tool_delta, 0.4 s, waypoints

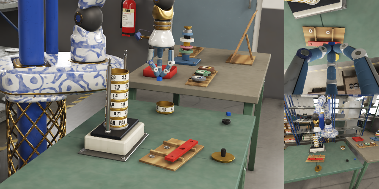R 77 375 1585, 0 100 0, 85 0 53, 5, tips 0 -10 147, 10 7 147, -8 5 147. Base. Camera 1384, 1 28 96, 100 -4 0

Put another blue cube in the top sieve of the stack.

R557400456501500483495t500505498i492495496m507496496 B500500500
